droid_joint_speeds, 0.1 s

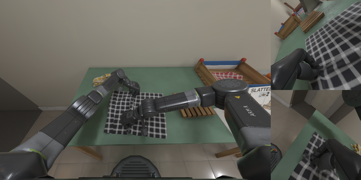R joints 77 25 -111 111 62 -33 10, 307 44 32, 0 1 -100, 7 100 1, 0, tips 14 47 122, 22 50 125, 5 47 124, -12 47 122, -28 49 109. L joints 58 3 -47 38 76 -71 -74, 562 5 15, 1 -2 -100, 0 100 -2, 0, tips 13 -39 125, 21 -48 125, 6 -48 126, -13 -47 122, -28 -49 110. Torso joints 391. Base. Head 0 48. Camera 71 0 622, 67 0 -74, 0 -100 0

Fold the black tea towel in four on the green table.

[0.03, 0.04, -0.01, 0.02, 0.03, 0.01, -0.03, 1.00, -0.002, -0.011, 0.013, -0.003, 0.009, 0.006, -0.002, 0.011, 0.004, 0.000, 0.000, 0.000, 0.000, 0.000, 0.000, 0.00, 0.00, 0.00, 0.00, 0.00, 0.00, 0.00, 1.00, 0.000, 0.000, 0.000, 0.000, 0.000, 0.000, 0.000, 0.000, 0.000, 0.000, 0.000, 0.000, 0.000, 0.000, 0.000, 0.000, 0.000, 0.000, 0.00, 0.00, 0.00]
